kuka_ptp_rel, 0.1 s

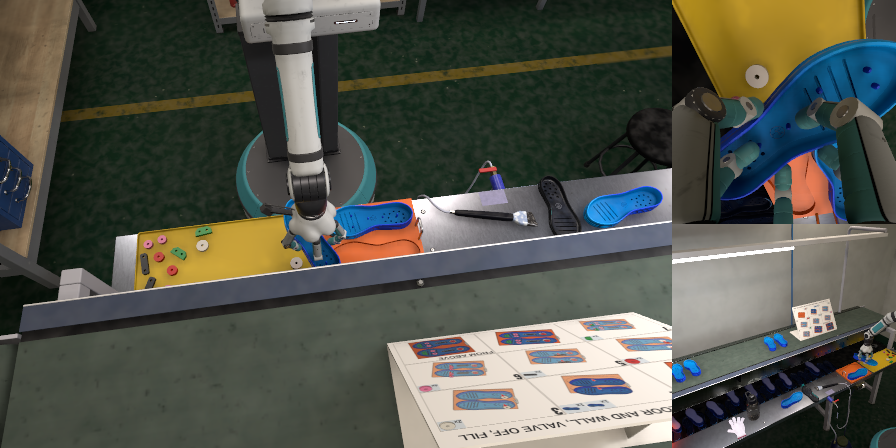R joints 1 48 96 0 35 -110, 618 -8 96, 0 0 -100, -33 94 0, 66, tips 0 -43 146, 29 -10 144, 26 34 146, -22 29 146, -31 -11 145. Torso joints 764. Base. Camera 1037 -17 1035, -43 6 -90, 15 99 0

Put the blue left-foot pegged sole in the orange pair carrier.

PTP_REL {A1 -0.84, A2 0.18, A3 -0.30, A4 -0.08, A5 0.13, A6 -3.25}
GRIP(50.8)
